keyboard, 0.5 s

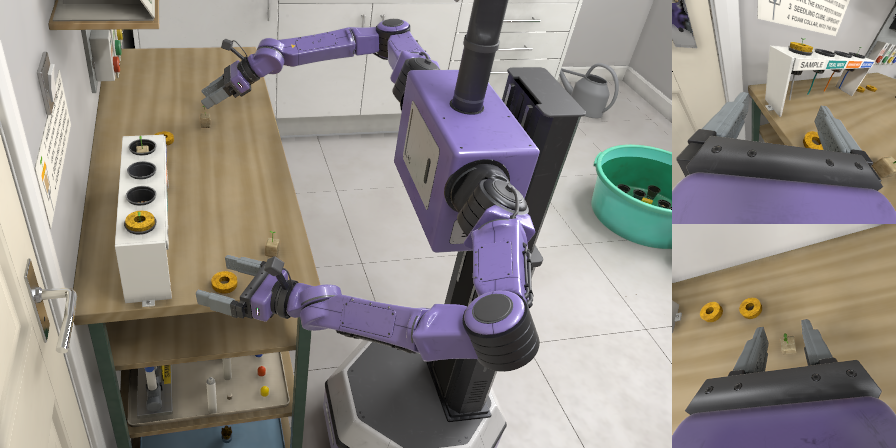R -283 874 1592, -80 59 -11, -14 0 99, 48. L -152 854 869, -92 11 37, 38 0 93, 94. Base. Camera 961, 5 63 78, 100 -8 0

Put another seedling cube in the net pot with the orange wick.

R> a10 f34 s2 x14
